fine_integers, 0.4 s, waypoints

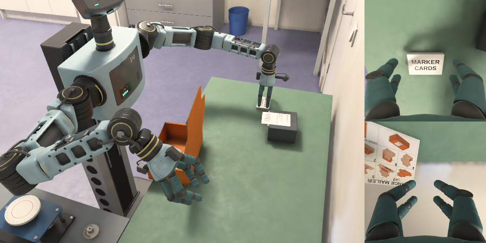R 520 -397 1159, 70 0 -71, 0 100 0, 34, tips 19 -25 131, 19 25 131, -19 25 131, -19 -25 131. L 557 421 850, 0 0 -100, 6 -100 0, 105, tips 19 61 131, 19 -60 131, -19 -60 131, -19 60 131. Base. Camera 700 -822 1770, -32 69 -65, 93 37 -7
51958,-39695,115865,-27,23601,-18,3371,1888,-2540,13132,1857,2451,13139,-1857,2491,13083,-1857,-2483,13100,55690,42094,85004,31396,979,-75,10481,1857,6061,13113,1857,-6040,13106,-1857,-6034,13106,-1857,6050,13119,0,0,0

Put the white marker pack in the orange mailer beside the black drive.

51954,-39717,115858,-24,23583,-13,3357,1901,-2533,13135,1857,2399,13136,-1857,2458,13092,-1857,-2487,13094,55589,42167,81536,31417,977,-8,10485,1857,6047,13117,1857,-6013,13114,-1857,-6028,13112,-1857,6046,13123,-4,-6,0
